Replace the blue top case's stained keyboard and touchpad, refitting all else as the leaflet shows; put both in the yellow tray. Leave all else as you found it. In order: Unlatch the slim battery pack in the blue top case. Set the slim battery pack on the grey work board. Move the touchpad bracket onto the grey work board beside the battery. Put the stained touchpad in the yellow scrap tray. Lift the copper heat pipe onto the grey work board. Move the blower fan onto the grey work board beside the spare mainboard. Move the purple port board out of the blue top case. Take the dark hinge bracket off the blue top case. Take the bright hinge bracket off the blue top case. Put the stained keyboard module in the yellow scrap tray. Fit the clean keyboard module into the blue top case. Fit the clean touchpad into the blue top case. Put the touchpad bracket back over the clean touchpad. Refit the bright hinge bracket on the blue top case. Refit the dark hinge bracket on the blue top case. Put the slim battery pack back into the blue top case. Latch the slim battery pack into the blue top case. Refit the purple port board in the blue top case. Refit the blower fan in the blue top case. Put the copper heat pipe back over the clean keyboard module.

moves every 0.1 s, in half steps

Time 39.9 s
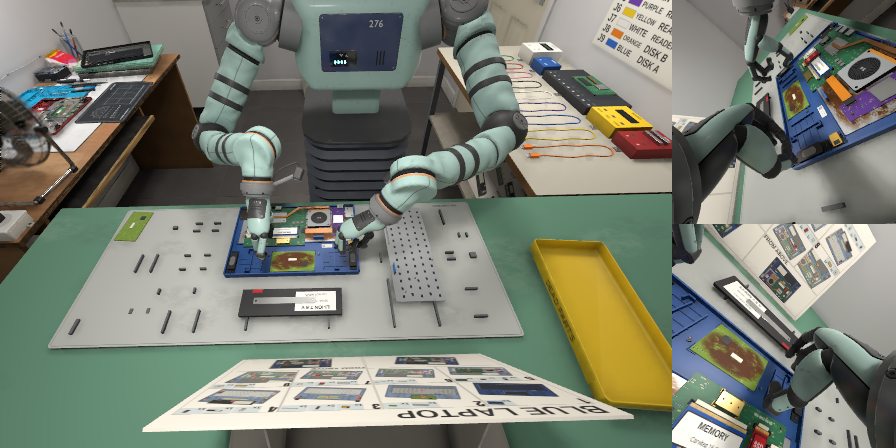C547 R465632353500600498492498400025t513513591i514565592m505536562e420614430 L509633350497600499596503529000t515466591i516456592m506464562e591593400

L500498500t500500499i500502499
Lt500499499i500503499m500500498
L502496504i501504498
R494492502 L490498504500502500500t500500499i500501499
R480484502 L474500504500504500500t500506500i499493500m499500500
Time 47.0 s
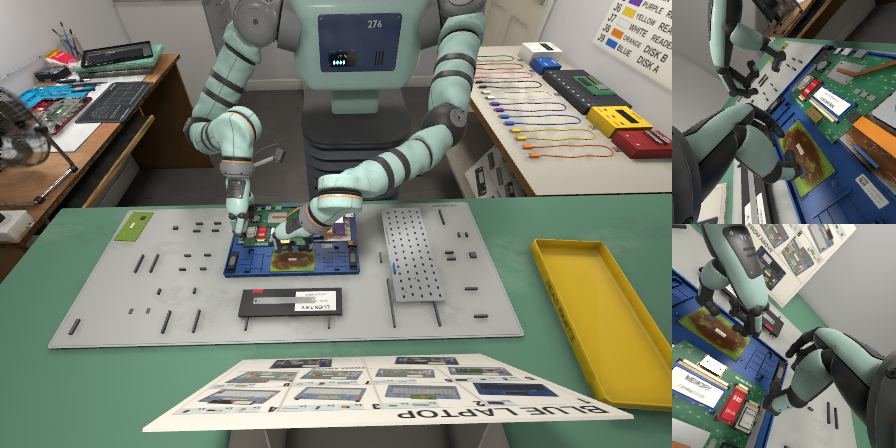C547 R454626361500600500488500401025t513513591i514565592m505536562e414612436 L477636352497600500600503502012t514478590i514443591m506464562e558588397

hold
hold
L502496502
hold
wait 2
L502512500
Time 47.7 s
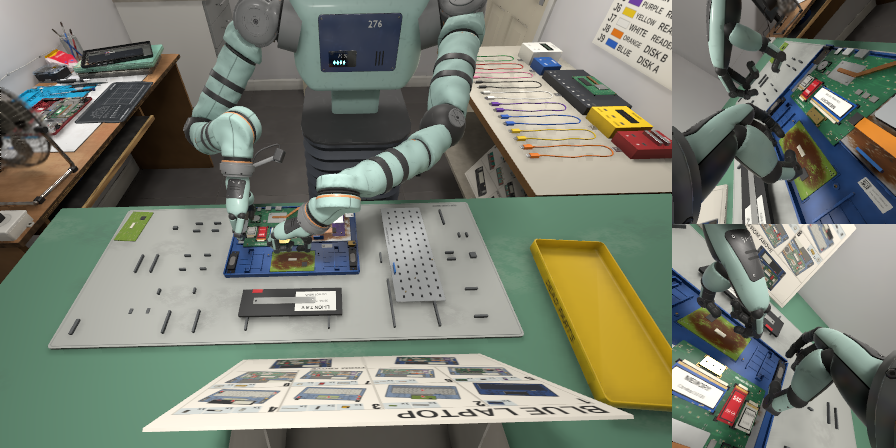C547 R454626361500600500488500401025t513513591i514565592m505536562e414612436 L477636352497600500600503502013t514478590i514443591m506464562e557588398

L502526500
L502528500
L504524500
L502516502
L502510504
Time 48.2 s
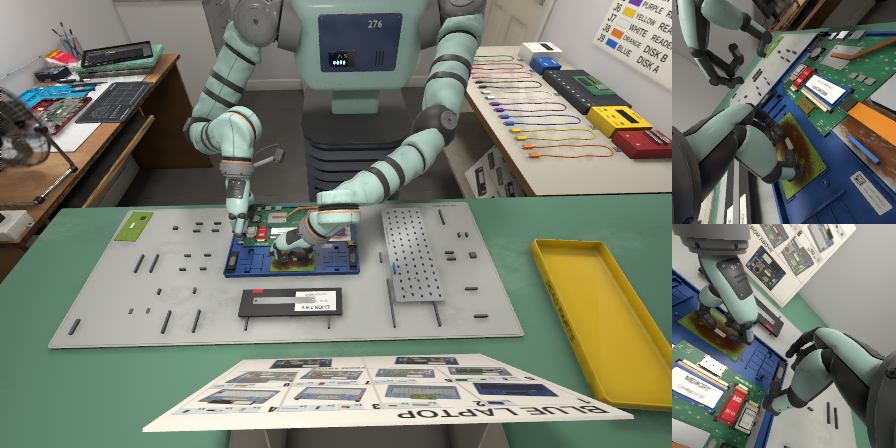C547 R454626361500600500488500401025t513513591i514565592m505536562e414612436 L477644352497600500600503502013t514478590i514443591m506464562e554590399

hold
hold
hold
Lt501496501i501504501
hold
Li501505500
